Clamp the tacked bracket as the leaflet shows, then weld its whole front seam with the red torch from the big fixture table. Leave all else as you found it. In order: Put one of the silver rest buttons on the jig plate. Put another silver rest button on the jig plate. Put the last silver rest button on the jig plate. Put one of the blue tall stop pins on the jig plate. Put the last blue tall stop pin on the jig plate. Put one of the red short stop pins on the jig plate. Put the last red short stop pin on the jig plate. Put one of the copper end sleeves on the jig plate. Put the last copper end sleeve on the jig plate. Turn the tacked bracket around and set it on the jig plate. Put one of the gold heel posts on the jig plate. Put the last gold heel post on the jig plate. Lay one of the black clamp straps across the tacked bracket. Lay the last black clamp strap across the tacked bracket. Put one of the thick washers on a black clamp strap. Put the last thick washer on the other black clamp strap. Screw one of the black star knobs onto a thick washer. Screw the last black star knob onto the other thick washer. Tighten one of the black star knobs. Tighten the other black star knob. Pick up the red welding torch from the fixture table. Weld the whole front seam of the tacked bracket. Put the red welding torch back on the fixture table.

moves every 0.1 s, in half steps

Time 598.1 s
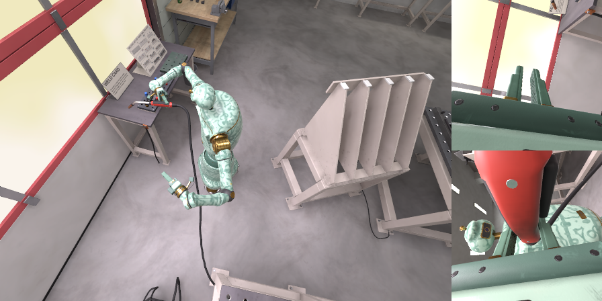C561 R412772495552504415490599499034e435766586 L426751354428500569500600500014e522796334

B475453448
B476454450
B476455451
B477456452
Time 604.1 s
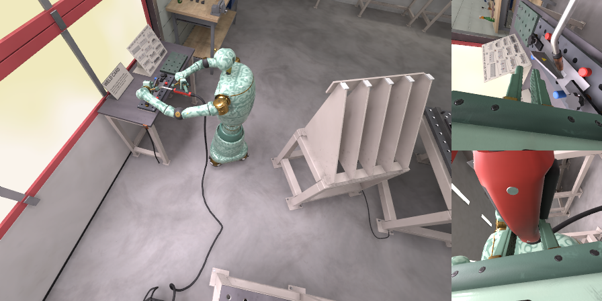C561 R438797546536499407489599495034e475790642 L369783556504540591499591460014e433780480

L488508530
hold
L500500500498498501500
hold
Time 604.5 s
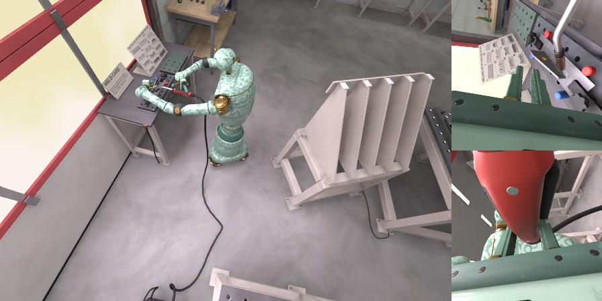C561 R438797546536500407489599495034e475790642 L368784559505542591498591458014e432777485

hold
R503494500497502502500
L504496502
hold
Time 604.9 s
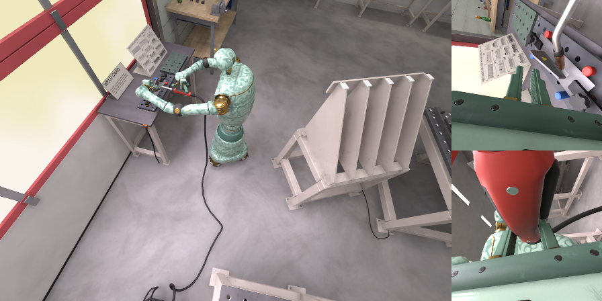C561 R439797546536499407488599495034e476790643 L368783559505542591498591458014e432777485

L506496501
hold
hold
hold
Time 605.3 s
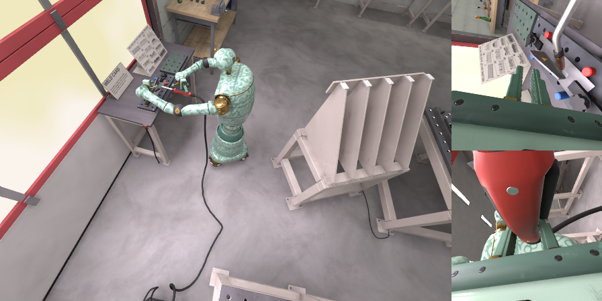C561 R439797546536499407489599495034e476790643 L368783559505542591498591458014e432777485

L521498481506500501540
L542500460513498500540
L565504434517494499540
L583502421523494500500
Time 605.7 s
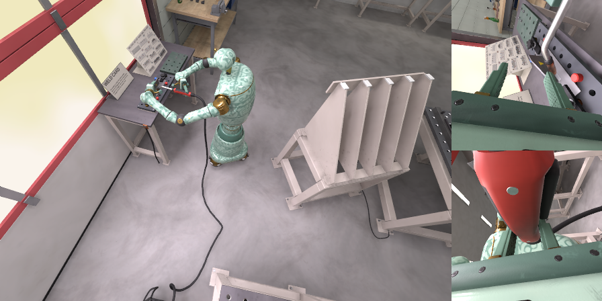C561 R438797546536499407489599495034e476790643 L378784549501534594499594466062e437788471

L591502415523496500500
L594506415523496500500
L596510421526496500500
L597516430526496500500
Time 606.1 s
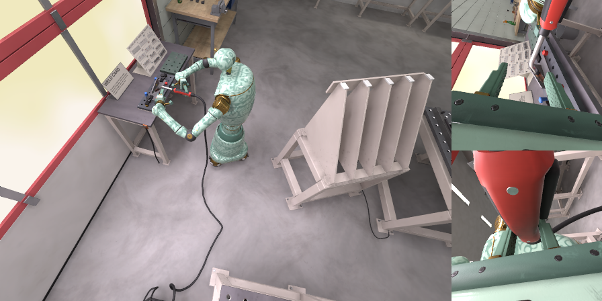C561 R439797546536499407489599495034e476790643 L397786532497517598500598483062e454803447

L600532453524496499500e613562443
L601546480523496500500
L584548501520496500500
L560538509516498501500
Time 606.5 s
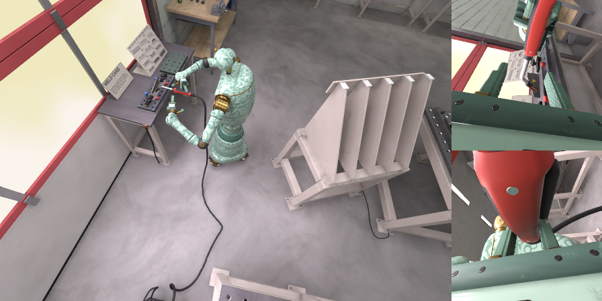C561 R439797546536499407489599495034e476790643 L415795528493502600500600498062e477815438

L532522508
L512508503503500500500
hold
L503498500
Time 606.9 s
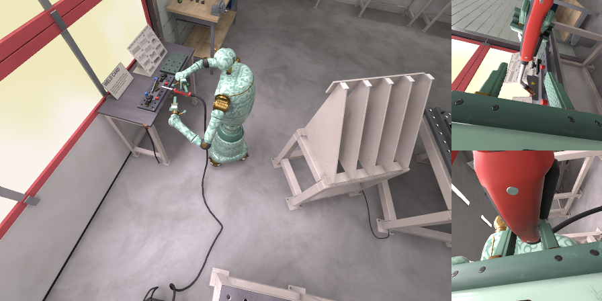C561 R439797546536499407489599495034e476790643 L418797529493500600500600500062e482818439

R503496500 L502500503500502500500
R498500501 L501504514500504500500
R495506504498498501500 L501508527500508500500
R494508505 L499512541500510500500
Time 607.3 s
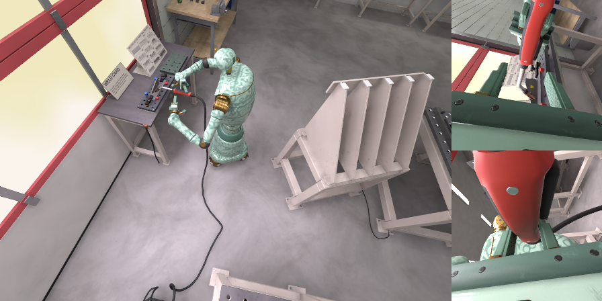C561 R438799547537500407489599495034e475790642 L417799533497500600500600500062e480819441

R492510503497498502500 L498514552500510500500
R492510503 L495514559498506501500
R492510503 L495514562498504501500
R494506505 L497510558
